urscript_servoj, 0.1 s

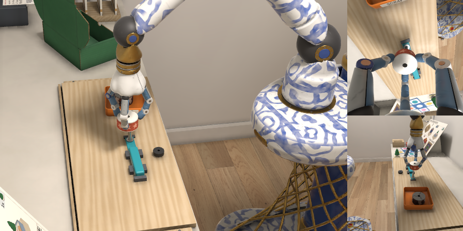R joints 22 37 11 95 -8 49 -126, 543 -126 111, 1 0 -100, -46 89 -1, 50, tips 0 -34 146, 29 17 146, -27 16 146. Torso joints 536. Base. Camera 1024 992 1019, -39 -70 -59, -89 45 5
servoj([0.3893, 0.6402, 0.1859, 1.6502, -0.1476, 0.8568, -2.1939])
rq_move(166)
set_thumb([0.000, -0.034, 0.146])
set_index([0.029, 0.017, 0.146])
set_middle([-0.027, 0.016, 0.146])
set_torso([0.536])
set_base([0.000, 0.000, 0.0000])

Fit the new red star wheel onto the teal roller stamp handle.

servoj([0.4058, 0.6361, 0.1833, 1.6801, -0.1508, 0.8382, -2.2080])
rq_move(192)
set_thumb([0.000, -0.022, 0.142])
set_index([0.012, 0.007, 0.140])
set_middle([-0.012, 0.007, 0.140])
